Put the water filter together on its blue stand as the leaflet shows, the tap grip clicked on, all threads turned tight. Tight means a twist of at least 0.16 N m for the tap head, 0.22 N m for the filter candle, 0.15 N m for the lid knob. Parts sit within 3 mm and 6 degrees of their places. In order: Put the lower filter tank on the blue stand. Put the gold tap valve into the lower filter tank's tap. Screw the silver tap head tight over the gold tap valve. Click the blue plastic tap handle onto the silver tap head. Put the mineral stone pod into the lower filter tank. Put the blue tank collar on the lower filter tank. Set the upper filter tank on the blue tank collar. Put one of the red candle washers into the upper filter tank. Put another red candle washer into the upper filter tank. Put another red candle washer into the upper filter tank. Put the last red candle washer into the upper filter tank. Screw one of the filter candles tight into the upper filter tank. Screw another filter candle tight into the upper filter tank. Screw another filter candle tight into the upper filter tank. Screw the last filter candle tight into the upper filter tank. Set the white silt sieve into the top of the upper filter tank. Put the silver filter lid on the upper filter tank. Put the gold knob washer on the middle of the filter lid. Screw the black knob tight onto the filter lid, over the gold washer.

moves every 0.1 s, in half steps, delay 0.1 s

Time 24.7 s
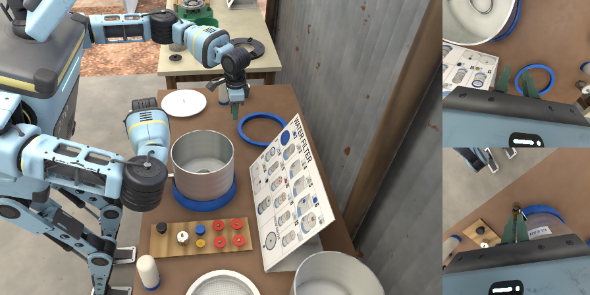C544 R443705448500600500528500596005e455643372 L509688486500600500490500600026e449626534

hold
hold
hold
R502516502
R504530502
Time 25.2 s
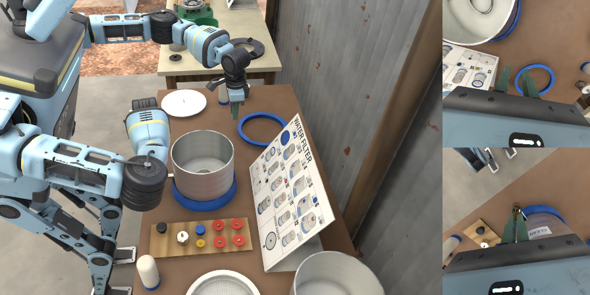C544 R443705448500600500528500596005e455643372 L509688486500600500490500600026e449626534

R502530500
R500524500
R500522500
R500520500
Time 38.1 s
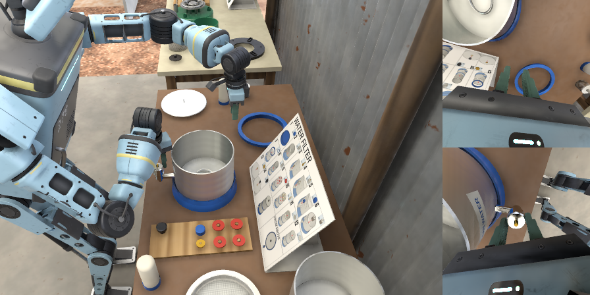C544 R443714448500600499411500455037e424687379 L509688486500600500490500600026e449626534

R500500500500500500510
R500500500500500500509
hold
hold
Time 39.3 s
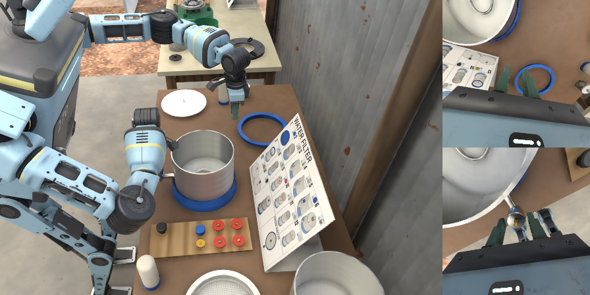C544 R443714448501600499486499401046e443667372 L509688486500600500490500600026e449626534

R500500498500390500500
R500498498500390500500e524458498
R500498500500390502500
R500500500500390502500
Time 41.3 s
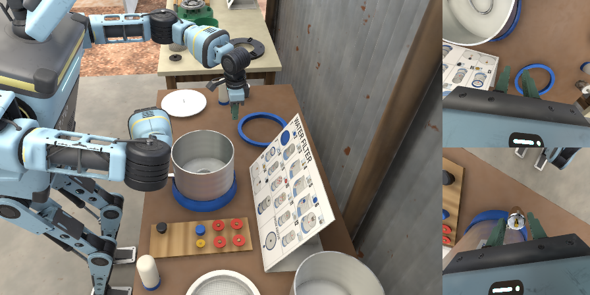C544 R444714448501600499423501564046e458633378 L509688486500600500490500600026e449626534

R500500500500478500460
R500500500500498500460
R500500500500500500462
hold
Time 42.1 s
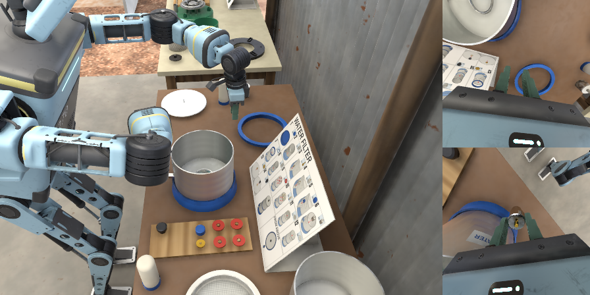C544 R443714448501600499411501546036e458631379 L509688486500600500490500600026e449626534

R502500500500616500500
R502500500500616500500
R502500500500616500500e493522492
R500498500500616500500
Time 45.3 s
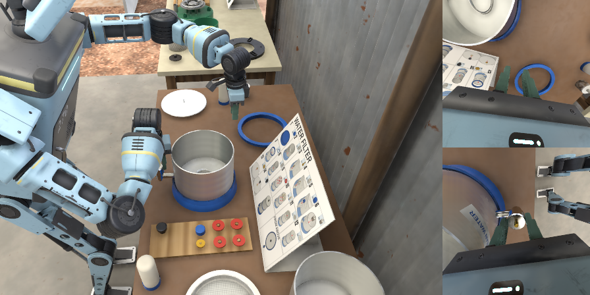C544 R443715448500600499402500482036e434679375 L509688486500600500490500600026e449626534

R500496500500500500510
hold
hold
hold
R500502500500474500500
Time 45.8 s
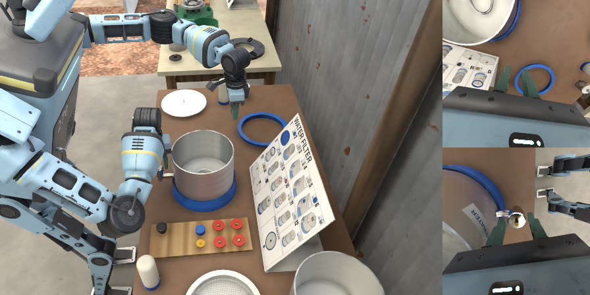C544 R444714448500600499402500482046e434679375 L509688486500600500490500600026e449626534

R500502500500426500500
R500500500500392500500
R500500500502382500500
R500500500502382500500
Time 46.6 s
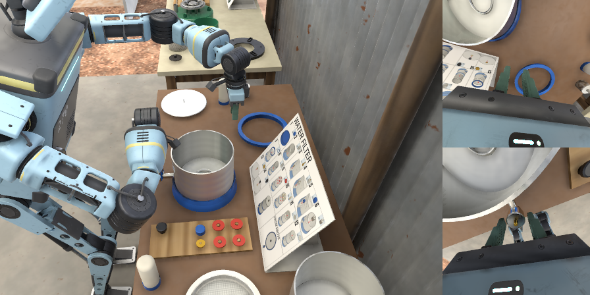C544 R444714448501600499498499400046e445665372 L509688486500600500490500600026e449626534

R500498498500380500500
R500500498500382500500
R500500500500382500500
R500500502500382502500
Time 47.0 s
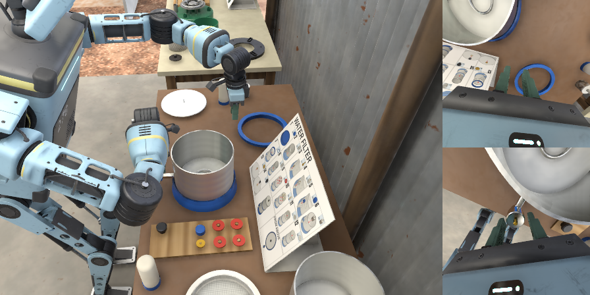C544 R444714448501600499577498436046e450656372 L509688486500600500490500600026e449626534

R500498500500382502500
R500500500500382500500
R500500500500380500500
R498500500500380502500
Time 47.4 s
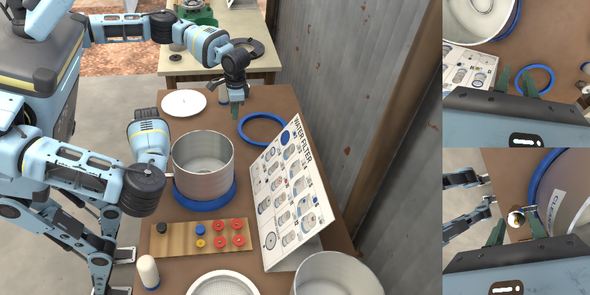C544 R444714448501600499600499509046e453649373 L509688486500600500490500600026e449626534

R500500500500382502500e513462507
R500500500502382500500
R500498500502382500500
R498500500500382502500
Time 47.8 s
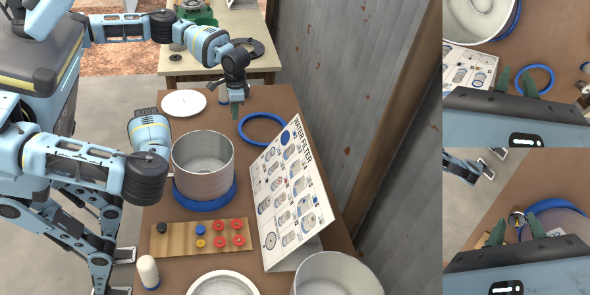C544 R444714448501600499555500584046e456641375 L509688486500600500490500600026e448626534

R500500500500380500500
R502500500500380500500
R500500500500382500500
R500500500500382500500
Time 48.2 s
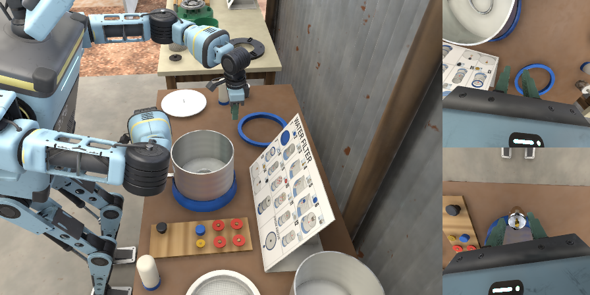C544 R444714448501600499458501591046e457635377 L509688486500600500490500600026e448626534

R500500500500380500500
R500500500500408502500
R500500498500456500500
R500500500500488500460
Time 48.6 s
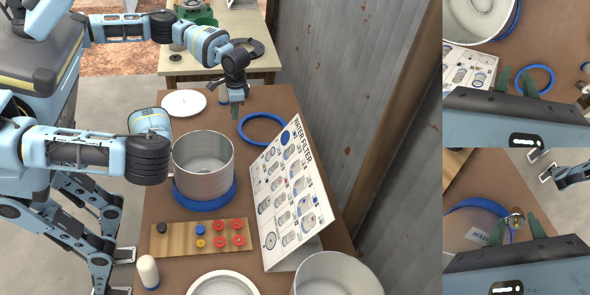C544 R444714448501600499405501532046e458630379 L509688486500600500490500600026e448626534

R500500500500500500460
R500500500500502500462
hold
R500500500500526500500e502498500
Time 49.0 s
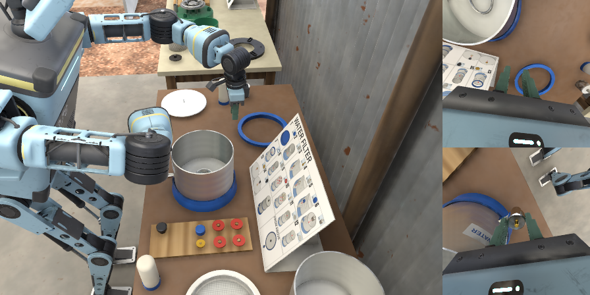C544 R444714448501600499404501527037e458630379 L509688486500600500490500600026e449626534

R500500500500572500500
R500500500500604500500
R502500500500614500500
R502498500498616500500
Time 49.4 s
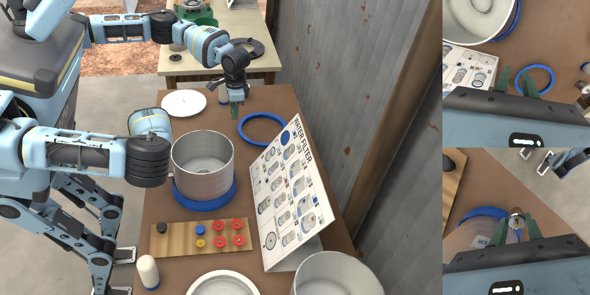C544 R443714448501600499425501567037e458632378 L509688486500600500490500600026e449626534

R502498500498616500500
R502500500498618498500
R502500500498618498500
R502498498498616498500
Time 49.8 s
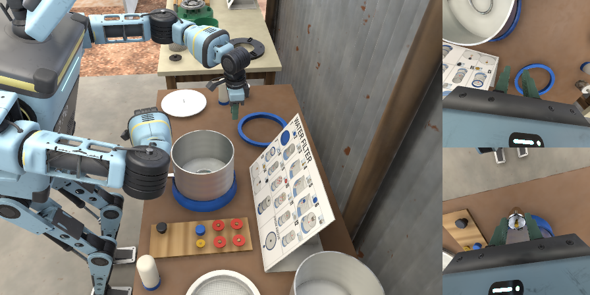C544 R443714448500600499492501600037e456639376 L509688486500600500490500600026e449626534

R502498498498616500500e492522495
R502500500498616500500
R502500500498616500500
R502500500498616500500
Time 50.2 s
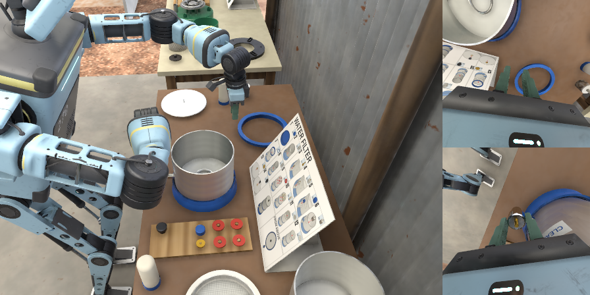C544 R443714448501600500579500561037e454645374 L509688486500600500490500600026e449626534

R500498500500616500500
R500498500500616500500
R498498500500616500500
R498498500500616500500
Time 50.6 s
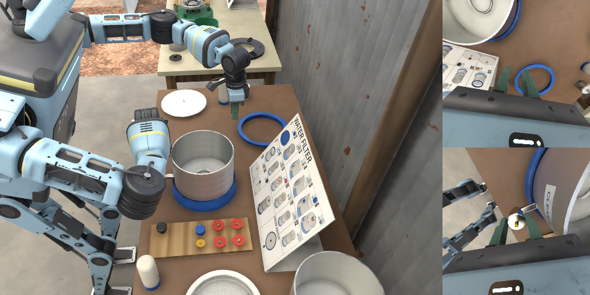C544 R444715448501600499598499479037e451652373 L509688486500600500490500600026e449626534

R498498500500614500500e486530497
R498498500500616500500
R498498500500616500500
R498498502500616500500
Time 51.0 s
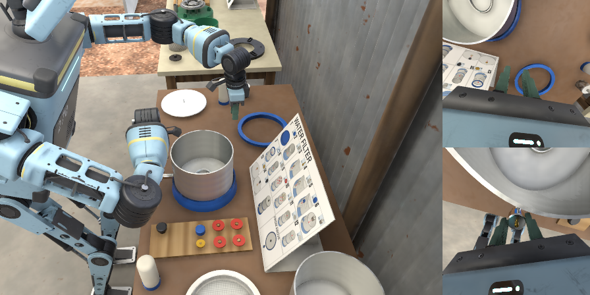C544 R444715448501600499546499411037e448660372 L509688486500600500490500600026e449626534

R498498502500614500500
R498498502500614500500
R498498502500616500500
R498498502502616500500e474536506
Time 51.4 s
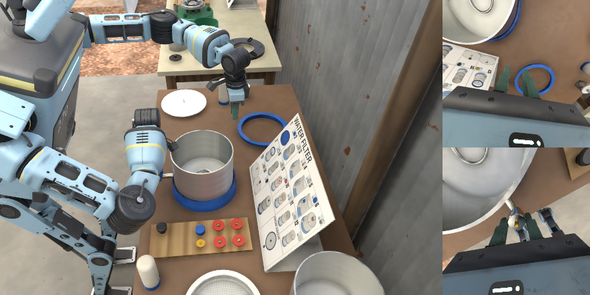C544 R444715448501600499473499404037e442669372 L509688486500600500490500600026e449626534

R500498502502616500500
R500498500500590500500
R500498500500544500500
hold
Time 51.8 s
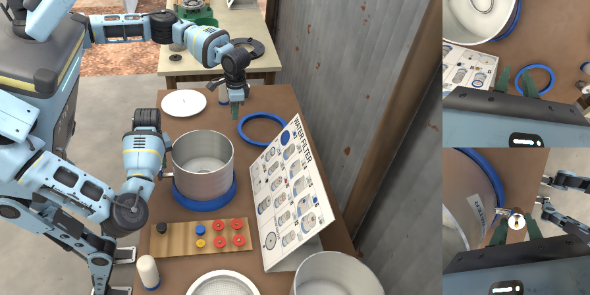C544 R443715448500600499407500462037e436676374 L509688486500600500490500600026e449626534

hold
R500498500500500500510
hold
hold
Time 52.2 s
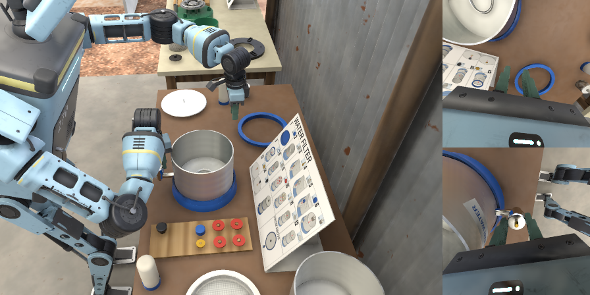C544 R443715448500600499405500467042e436677374 L509688486500600500490500600026e449626534

R500500500
R500500500502492500500
R500500500502454500500
R500500500500416500500
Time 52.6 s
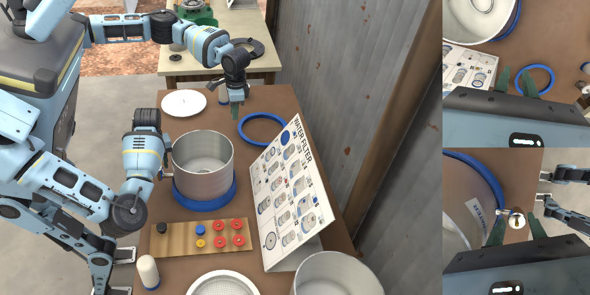C544 R443714448500600499406500465047e436677374 L509688486500600500490500600026e449626534

R500500500500398500500
R500502498500394500500
R500500498500394500500
R500500500500394500500
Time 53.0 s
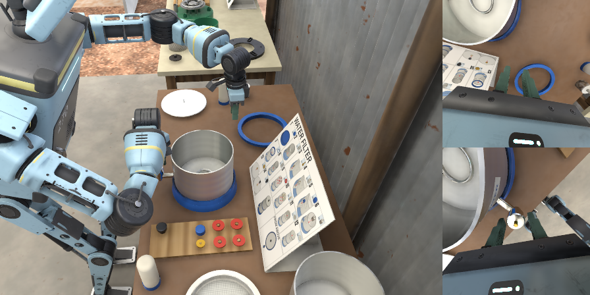C544 R444715448500600499451500413047e442670372 L509688486500600500490500600026e449626534

R500500500500394500500
R500500500500394500500e524458498
R500500500500396500500
R500500500500396500500
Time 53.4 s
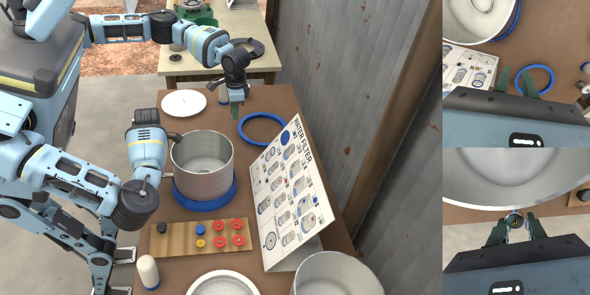C544 R444715448501600499529499404047e447661372 L509688486500600500490500600026e449626534

R498500500500394502500
R500498500500394502500
R500500500500394500500
R500500500502400500500
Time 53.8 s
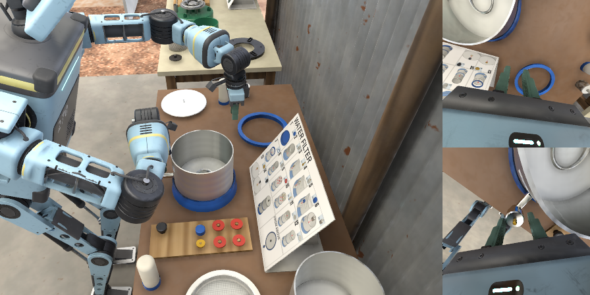C544 R443715448500600499588499453047e451654373 L509688486500600500490500600026e449626534

R500500500502438502500
R500500500500478500460
R500500500500498500460
R500498500500502500461
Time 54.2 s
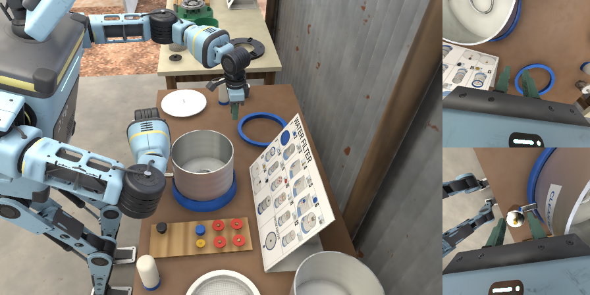C544 R444715448501600499600499500039e452650373 L509688486500600500490500600026e449626534

hold
R500498500500506500500
R500498500500542500500
R500498500500580500500
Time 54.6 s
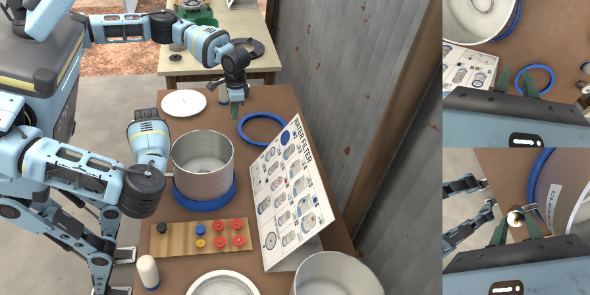C544 R443715448501600499600499499037e452650373 L509688486500600500490500600026e449626534

R502500500500598500500e490524497
R502500502500600500500
R502498502500598500500
R502498500500600500500
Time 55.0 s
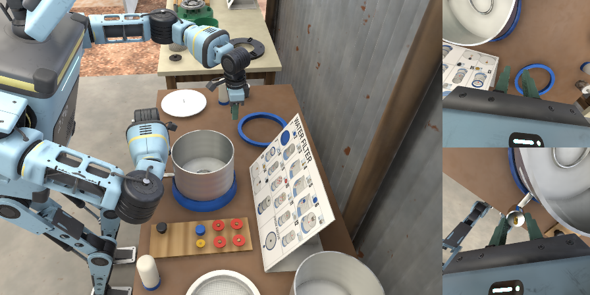C544 R443715448500600499577499436037e450656372 L509688486500600500490500600026e449626534

R504500500500600500500
R504500500500600498500
R504498500500602498500
R504498500500598500500
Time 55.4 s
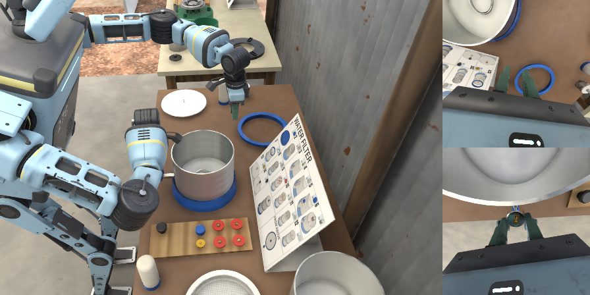C544 R443715448500600499513499401037e446663372 L509688486500600500490500600026e449626534

R504500500500582500500
R504500500498566498500
R504498500498550498500e492510505
R504498500500538500500
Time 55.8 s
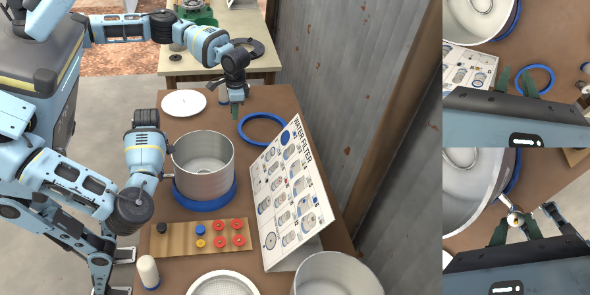C544 R443715448500600500453500412037e442670372 L509688486500600500490500600026e449626534

R504500498500522500500
hold
R502498498498504500500
hold
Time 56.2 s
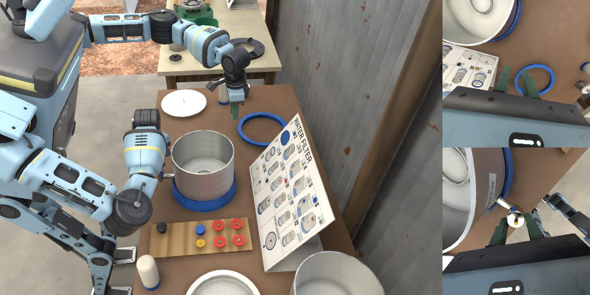C544 R443715448500600500439500421037e441671372 L509688486500600500490500600026e449626534

hold
R502498500500500498515
hold
hold
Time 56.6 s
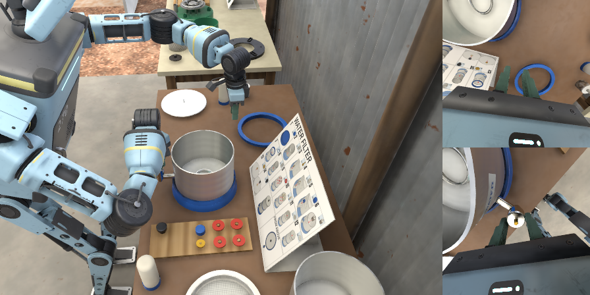C544 R444715448501600500438500422044e441671372 L509688486500600500490500600026e449626534

hold
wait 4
R500502500
hold
hold
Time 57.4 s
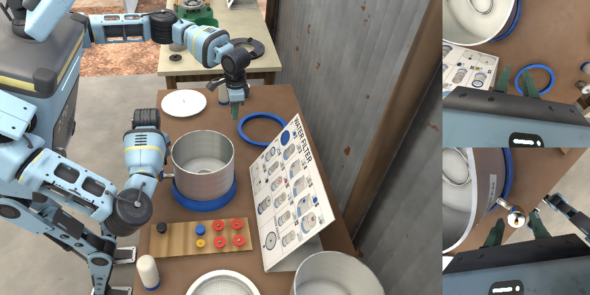C544 R444715448501600500438500422052e441671372 L509688486500600500490500600026e449626534

hold
R500476500e512484503
R500448500e532454502
R500420500e550420502
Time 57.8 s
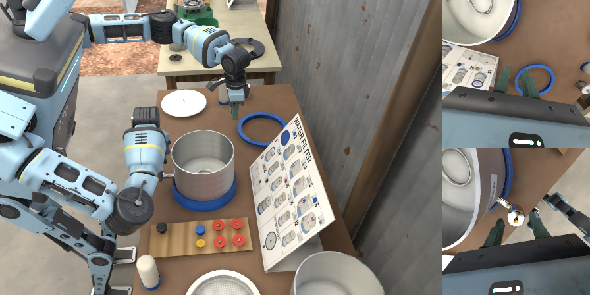C544 R444711448501600500438500422052e442669372 L509688486500600500490500600026e449626534

R502404496498498502496e556402502
R511402485498488502500e547396491
R522416472500474502500e532406472
R535450455500460500500
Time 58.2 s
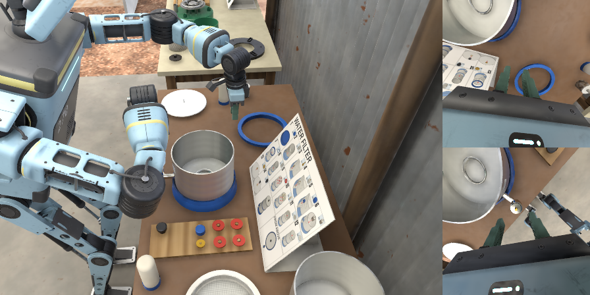C544 R445691446501600499443500418052e452650372 L509688486500600500490500600026e449626534

R544482445500448500500
R550496438500444500500
R550500438500444500500
R548502440500442500500
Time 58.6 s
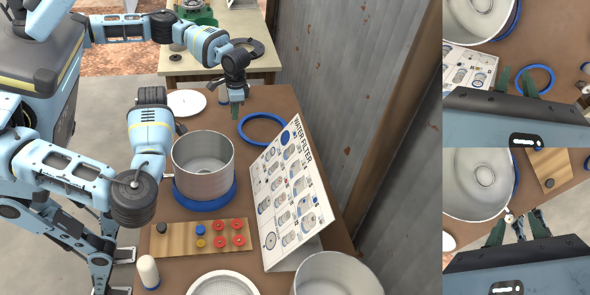C544 R455687434501600499478500402048e453640360 L509688486500600500490500600026e449626534

R548500440502442500500
R550500438502442500500
R550502438500442500500
R548510440500442500500
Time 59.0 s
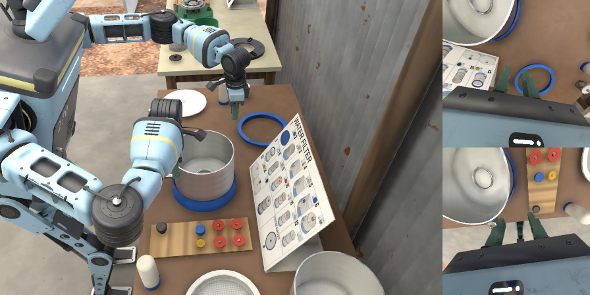C544 R465687421500600500522500402048e448637347 L509688486500600500490500600026e449626534

R546524441500444500500
R541550449500452498500
R533576458500460498500
R528590464500464500500
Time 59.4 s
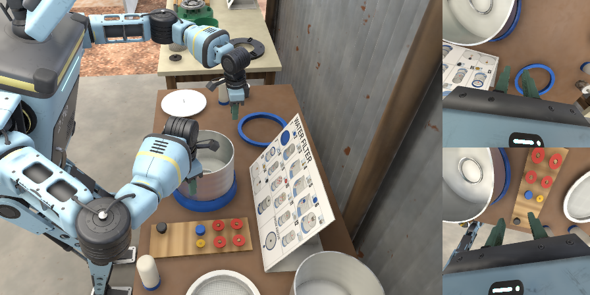C544 R475695409500600500557500418048e443637339 L509688486500600500490500600026e449626534

R526590468500468500500
R522582472500474498500
R516574477500480498500
R511562485500486500500
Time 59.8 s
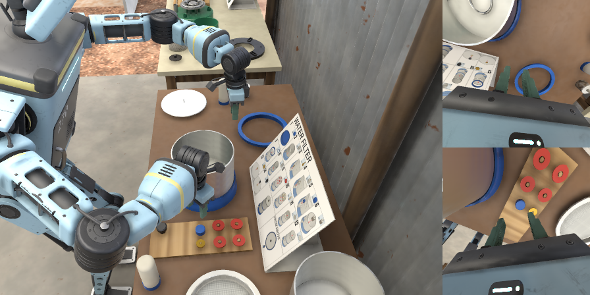C544 R480714402500600500574500432048e440644338 L509688486500600500490500600026e449626534

R505554492500492500500
R504540496500496498500
R502528498
R500512500500498500500
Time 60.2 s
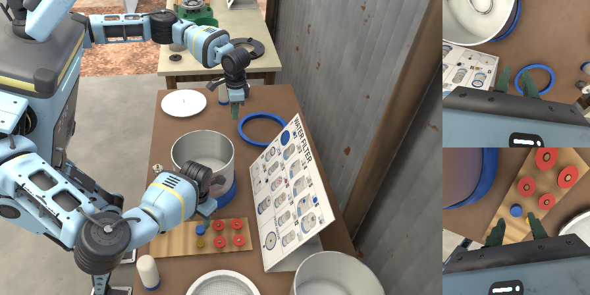C544 R481724400500600500577500437048e439649339 L509688486500600500490500600026e449626534

R500504500
hold
hold
hold
R500516500
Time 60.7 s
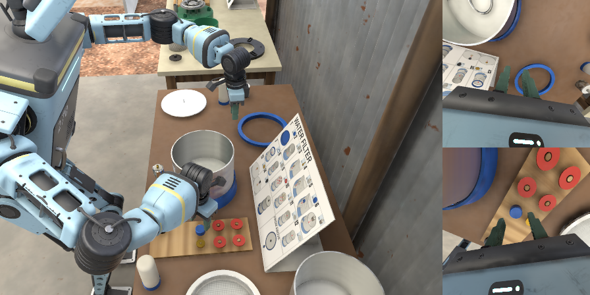C544 R481725400500600500578500437048e439650339 L509688486500600500490500600026e449626534

R500532500
R498542502502500500500
R500540502
R500532500
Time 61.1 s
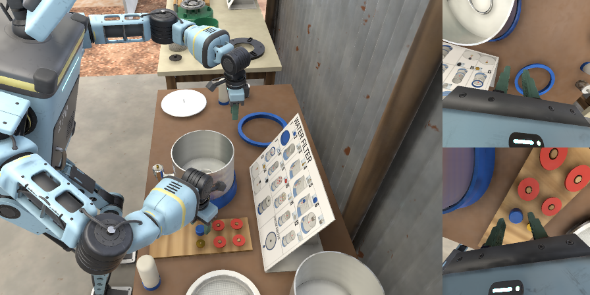C544 R481732400500600500578500437048e439652341 L509688486500600500490500600026e449626534

R500522500
hold
R500504500
hold
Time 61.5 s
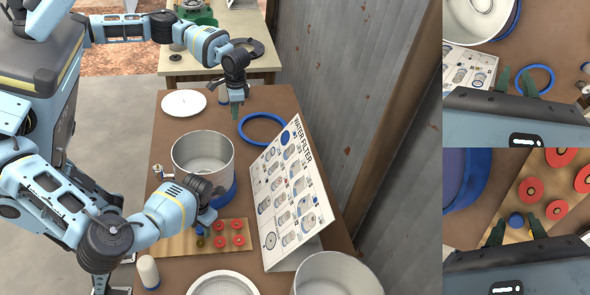C544 R481736400500600500578500437048e438655342 L509688486500600500490500600026e449626534

R500500500500500500460
R500500500500500500460
R500500500500500500460
hold
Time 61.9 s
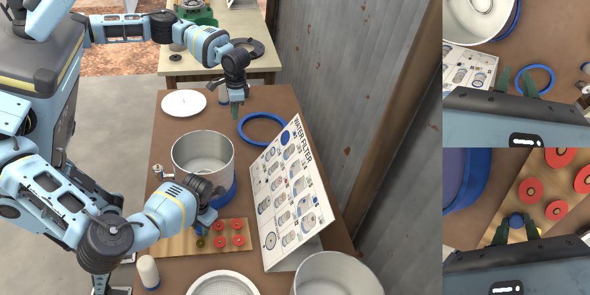C544 R481737400500600500578500437031e438655342 L509688486500600500490500600026e449626534

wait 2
R500474500 L499498488500512500474
R500444500 L496496472500526500500
R498416502 L493492456500542500500
R491400511e509452483 L492492446500552500500
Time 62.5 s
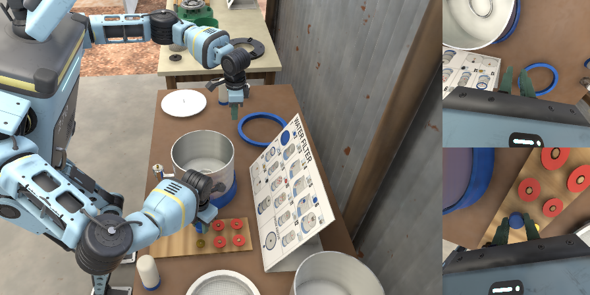C544 R481731400500600501578500437031e438652340 L509688483500600500499500600009e449626533

R480390525 L492492442500556500500
R469392538 L492492442500556500500
R463396547 L492492446500552500500
R460400553 L495492452500544500500
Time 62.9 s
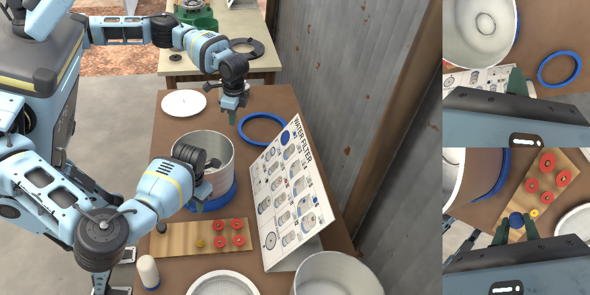C544 R477708405500600501578500437031e441643338 L507686471500600500540500592000e451626525

R452410562 L495494462500536500500
R445426570 L496496470498530500500e503492480
R436456583498500502500 L497496480498522500500
R428484591 L497498486500514500500
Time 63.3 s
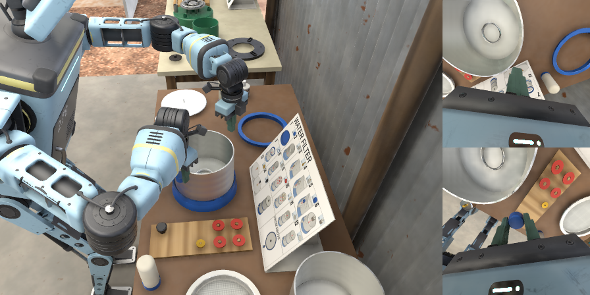C544 R468690417500600501578500437031e446637344 L506685463500600500562500578000e452625518

R424498594e534508584 L499500492
R428502589
R437514577
R448528564
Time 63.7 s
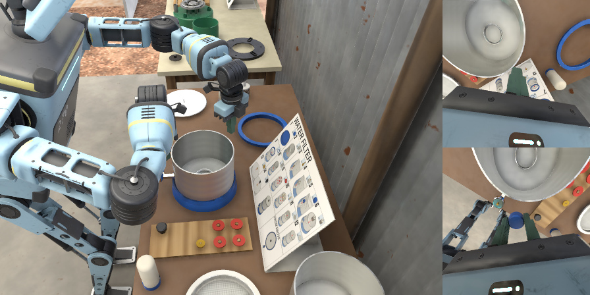C544 R451686439500600500578500437031e454638362 L505684461500600500569500572000e452624517

R469540540
R485548519
R494542506
R498528502
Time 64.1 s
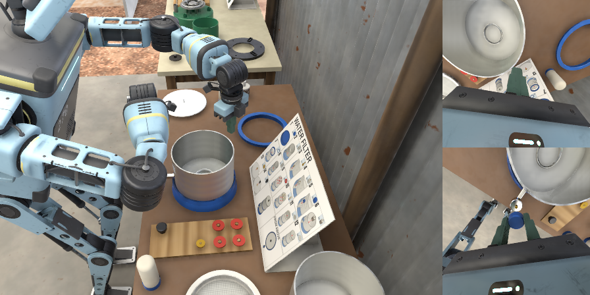C544 R443694448500600500578500437031e454644372 L505684461500600500569500572000e452624517

R500514500
hold
hold
hold
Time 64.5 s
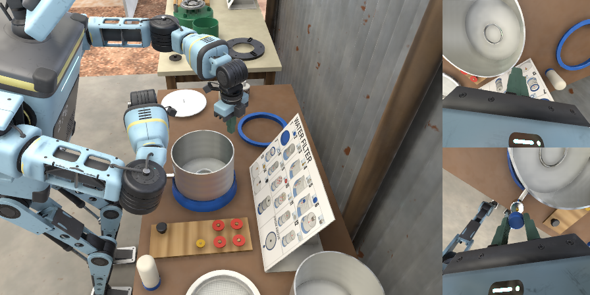C544 R443698448500600500578500437031e454646372 L505684461500600500569500572000e452624517

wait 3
R500516500 L498522500
R502532500 L498544500
R504536500 L500550500
R504532500 L500540500
